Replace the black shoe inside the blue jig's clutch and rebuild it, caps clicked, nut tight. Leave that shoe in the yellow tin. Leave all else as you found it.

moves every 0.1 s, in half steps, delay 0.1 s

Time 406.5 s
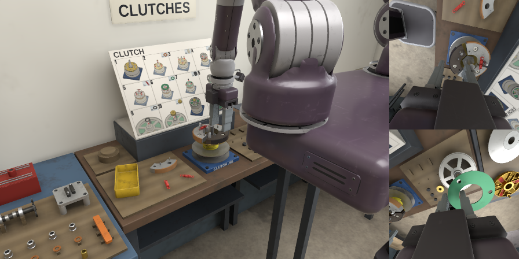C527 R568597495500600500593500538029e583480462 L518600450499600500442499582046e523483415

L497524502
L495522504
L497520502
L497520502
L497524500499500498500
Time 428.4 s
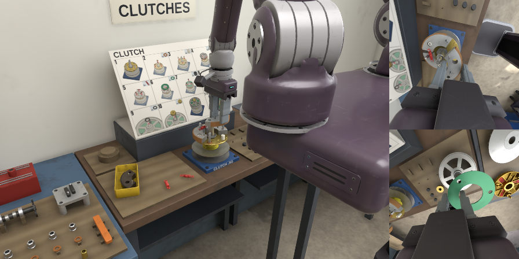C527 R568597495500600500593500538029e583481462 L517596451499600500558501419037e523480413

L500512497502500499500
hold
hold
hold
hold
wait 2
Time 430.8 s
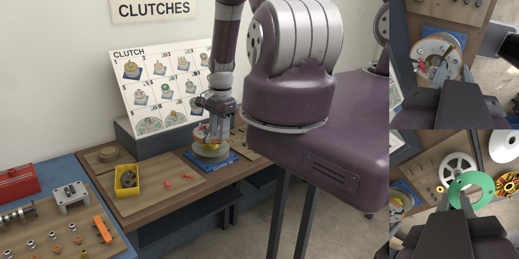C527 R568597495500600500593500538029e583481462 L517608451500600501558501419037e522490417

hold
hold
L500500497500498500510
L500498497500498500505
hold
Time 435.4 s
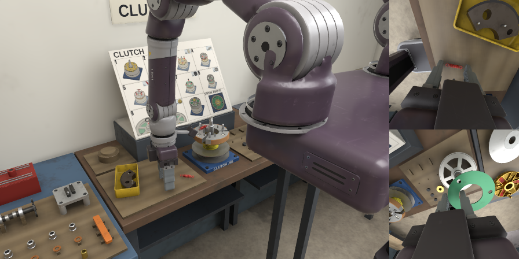C527 R568597495500600500593500538029e583481462 L478629418500600499465501594052e488504404

hold
hold
hold
L500498500500500500460
L500498500500500500460
L502498499500500500460
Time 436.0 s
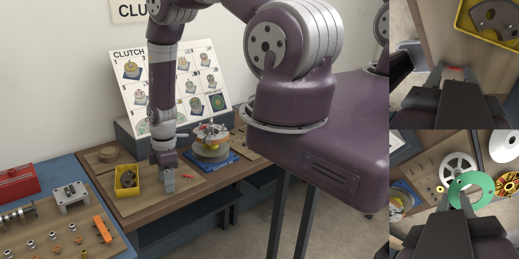C527 R568597495500600500593500538029e583481462 L477631418500600499465501594052e488506404

L502498499500500500490
L502500499500500500490
L500500497500500500490
hold
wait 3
L502486499
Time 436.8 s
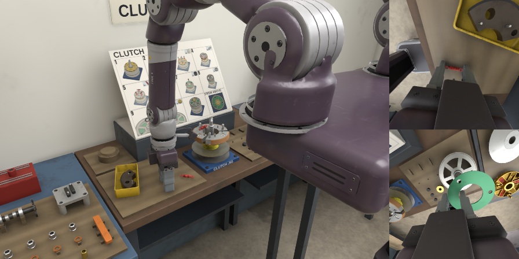C527 R568597495500600500593500538029e583481462 L478631418500600499465501594042e488506404

L503470500
L506454505
L512440513
L526428528
L538422541
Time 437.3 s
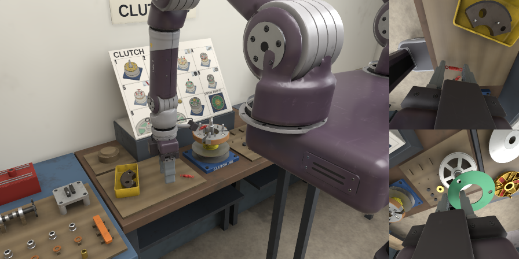C527 R568597495500600500593500538029e583481462 L479622419500600499465501594042e491498403

L547420550
L551418554
L553418558
L555424556
L557434560500502500500
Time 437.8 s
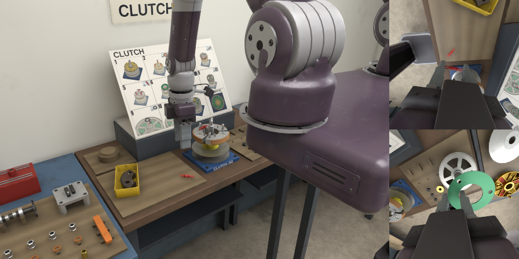C527 R568597495500600500593500538029e583481462 L491601433500600499465501594042e504481405

L556446561
L548460554
L544474549
L551488554
L560498563
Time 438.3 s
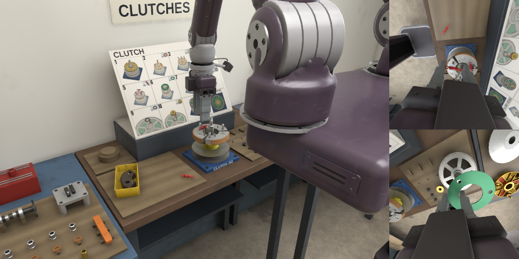C527 R568597495500600500593500538029e583481462 L505588447499600499466501594042e516475408

L557508562
L548518551
L532532533
L519544518
L506550505
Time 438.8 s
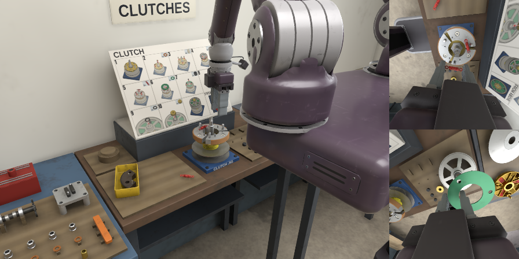C527 R568597495500600500593500538029e583481462 L518592461500600498466502594042e524483416

L502550499
L500540497
L500528497
L498514497
hold
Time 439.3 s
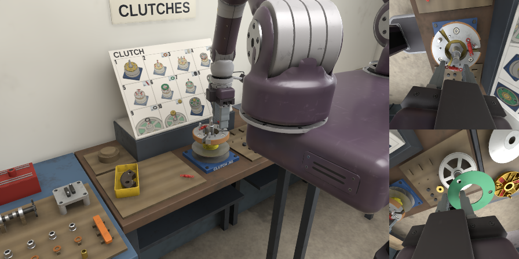C527 R568597495500600500593500538029e583481462 L519604462500600499466501594042e524493420

L500498497
L500498497
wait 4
L499498496
L501500494500498500500
L501504494
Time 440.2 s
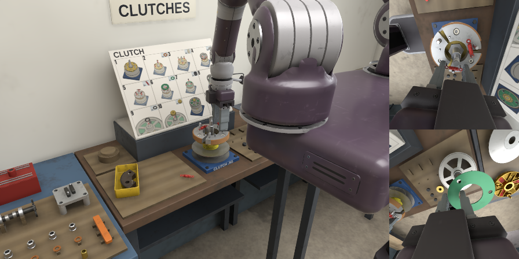C527 R568597495500600500593500538029e583481462 L519604462500600499466501594042e524493419

L499510496500498500500
hold
hold
hold
L500504497
L500508497
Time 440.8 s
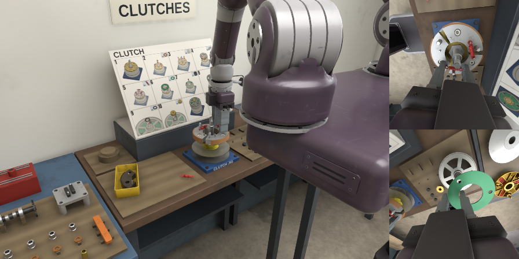C527 R568597495500600500593500538029e583481462 L519606462500600499465501594042e524494420

L500506497
hold
hold
hold
L500500497502500499510
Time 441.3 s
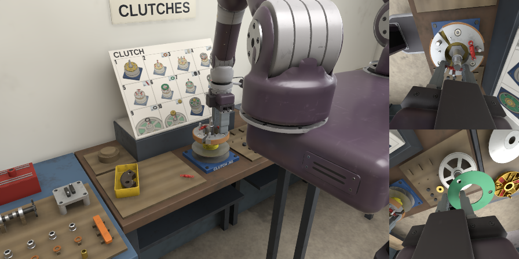C527 R568597495500600500593500538029e583481462 L519607462500600499465501594042e524495420

L500498497
L499498498500500500500
L499498498
hold
hold
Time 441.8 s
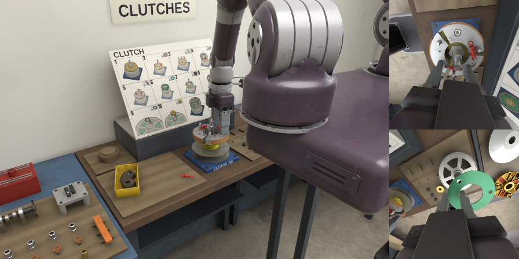C527 R568597495500600500593500538029e583481462 L519607462500600499465501594052e524495420

L500496497
L500486497
L499472496
L496456495500506500500
L493444490500514500500
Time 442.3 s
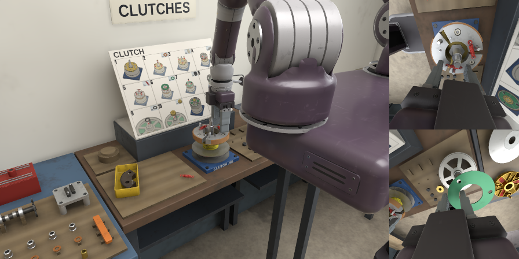C527 R568597495500600500593500538029e583481462 L519604462500600499465501594052e524492419

L484444479500532500500
L476452465500550500500
L465470454500564500500
L457484442497572500500
L447500432497580500500
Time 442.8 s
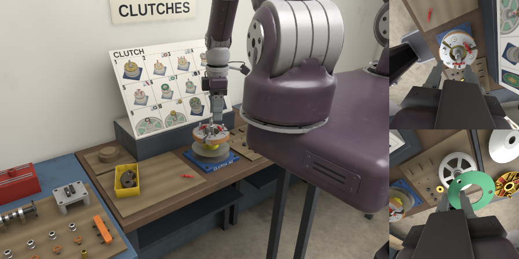C527 R568597495500600500593500538029e583481462 L514592456500600500499500600052e521480413

L444512429500588500500
L446528428500590500500
L451540434498590501500
L459558446498590501500
L469570456500590500500
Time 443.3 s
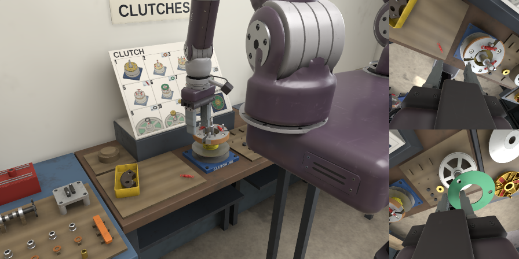C527 R568597495500600500593500538029e583481462 L499599437500600500577500564052e509481407

L476578465500588500500
L480578473501582502500
L483566478501568502500
L488552481501554502500
L493536488501538502500
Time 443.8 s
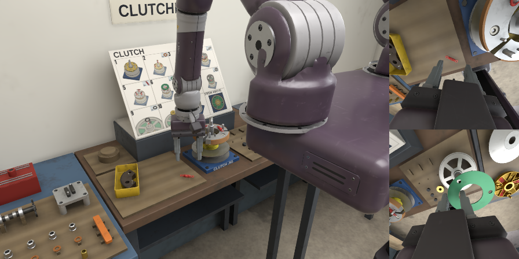C527 R568597495500600500593500538029e583481462 L493618430500600500600500498052e502496410

L495520494501522502500
L499508496500510500500
L500502497
hold
hold
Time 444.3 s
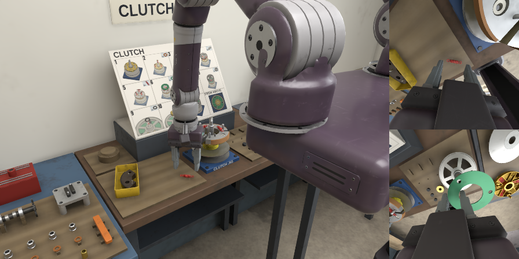C527 R568597495500600500593500538029e583481462 L492622429500600500599500483052e501498410

hold
L500506497
L500516497
L500526497500502500500
L502532499
L502528499
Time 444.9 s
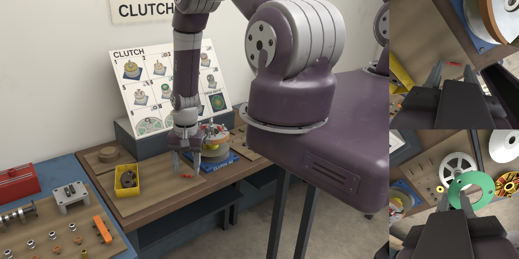C527 R568597495500600500593500538029e583481462 L492628429500600500598500482052e500503411

L500518497
L499508498
hold
hold
L502498499501500502460
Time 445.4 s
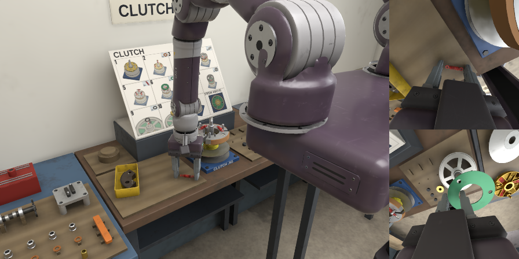C527 R568597495500600500593500538029e583481462 L492631429500600500598500482052e500506412

L502498499501500502460
L500498497500500500460
L500498497500500500490
L500498497500500500490
L500498497500500500490
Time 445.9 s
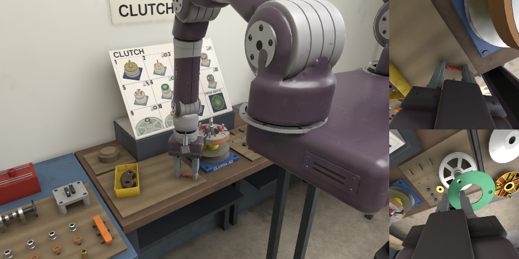C527 R568597495500600500593500538029e583481462 L492630429499600500598501482042e500506412

hold
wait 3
L502486499
L503470500
L508448507
L514430515
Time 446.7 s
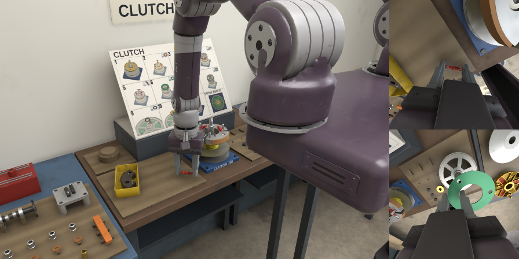C527 R568597495500600500593500538029e583481462 L493624429499600501598501482042e501500411

L522416526
L529406536
L534404542
L538408547
L542422556
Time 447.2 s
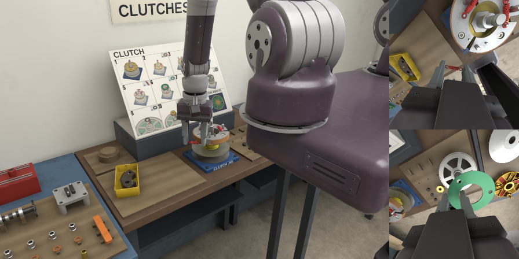C527 R568597495500600500593500538029e583481462 L499603438499600501598501482042e509485409

L547440560
L541460552
L532478539
L520504523
L509526508
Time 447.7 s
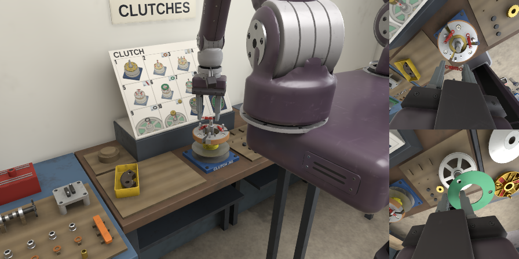C527 R568597495500600500593500538029e583481462 L510592451499600500598501482042e518478410

L503540500
L500546497
L500540497
L499530496
L499514498
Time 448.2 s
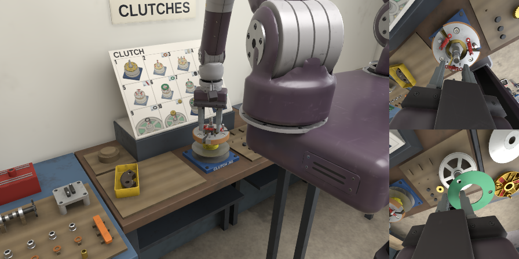C527 R568597495500600500593500538029e583481462 L510602451499600500598501482042e518486414

hold
L500498497
hold
hold
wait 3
L499498498500498500500
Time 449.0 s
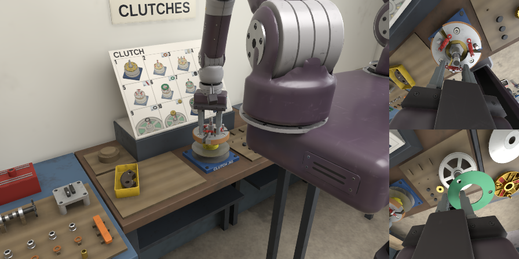C527 R568597495500600500593500538029e583481462 L510604451499600500598501482042e518487415

hold
L499502498500498500500
L500506497
L500506497
L500506497
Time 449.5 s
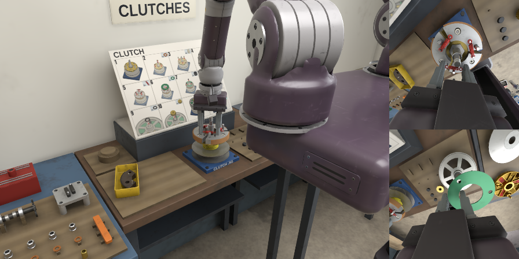C527 R568597495500600500593500538029e583481462 L510605451499600500599501484042e518488415

hold
hold
hold
L499504498
L499508498
hold
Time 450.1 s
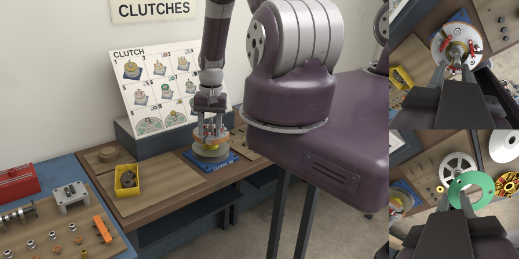C527 R568597495500600500593500538029e583481462 L510606451499600500599501484042e518489416

L500500497
hold
hold
L500498497500500500510
hold
hold
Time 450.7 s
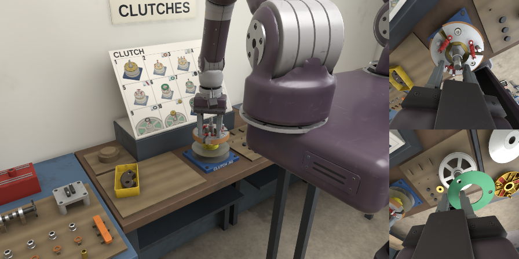C527 R568597495500600500593500538029e583481462 L510607451499600500599501484052e518490416

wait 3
R495496494 L500492497
R486494488 L500480497
R466492478 L496466495
R445490464 L491454492500496500500
R428486454 L480456483500490500500
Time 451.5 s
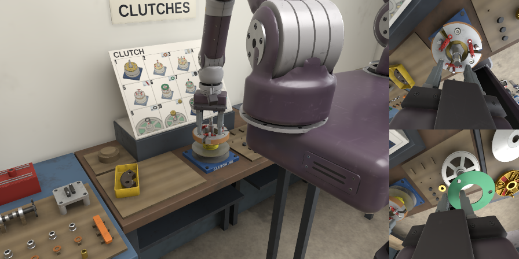C527 R564597493500600500593500538029e580480460 L510603451499600500599501484052e518487415

R416484448 L464466469500482500500
R411486444 L446478455500474500500
R410486443 L434482445500468500500
R410486443 L426482438500464500500
R411484444 L426482438500464500500
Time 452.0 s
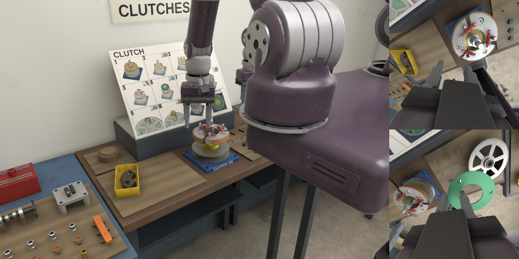C527 R542594480500600500593500538029e567479451 L499595443499600500600501502052e511478408

R414484445 L424480439498464501500
R412486443 L423480437498462501500
R411486444 L425482436498462501500
R412486446500500500500 L424482439498462501500
R420488450 L430484443498466501500
